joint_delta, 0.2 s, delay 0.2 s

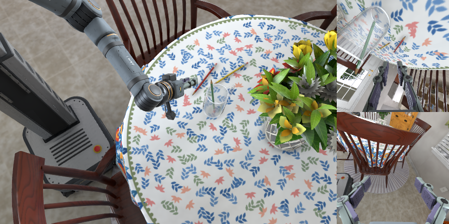R joints 35 33 49 87 -90 72, 599 -325 263, 30 82 -48, 95 -20 26, 106. L joints -5 29 86 -21 -92 -40, 353 554 118, -14 77 -62, -71 -52 -48, 22. Torso joints 828. Camera 716 248 997, -33 19 -93, 56 83 -3

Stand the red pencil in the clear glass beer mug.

R499500501501500500500 L577438341421545198500
